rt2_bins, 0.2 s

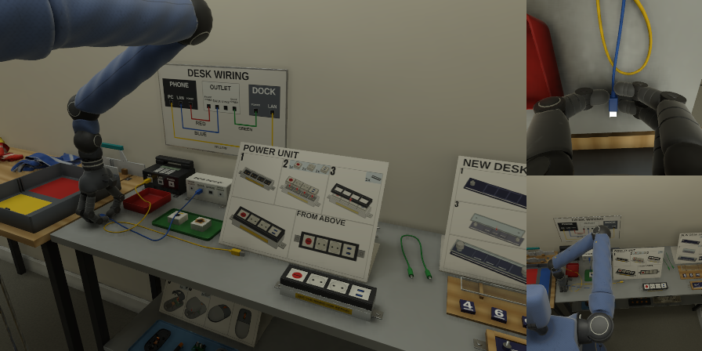R 559 56 3, 0 -5 -100, -99 12 0, 9, tips 0 -19 159, 15 9 161, -15 16 160. Base. Camera -196 -862 593, 84 39 -38, 42 -91 0

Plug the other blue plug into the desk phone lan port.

0 128 128 129 128 128 128 255 128 129 128 128 128 128 128 127 128 128 128 128
